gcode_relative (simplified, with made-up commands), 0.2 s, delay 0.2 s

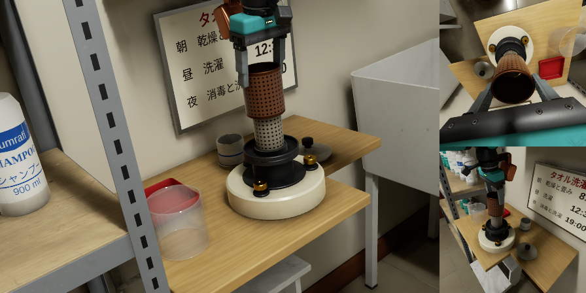R 704 66 273, 16 -1 -99, 8 100 0, 78. Camera 59 667 518, 74 -54 -40, -64 -75 -16

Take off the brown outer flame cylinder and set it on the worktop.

G91 G1 X-15.9 Y37.9 Z-2.7 A0.0 B0.0 C0.0 S67.0
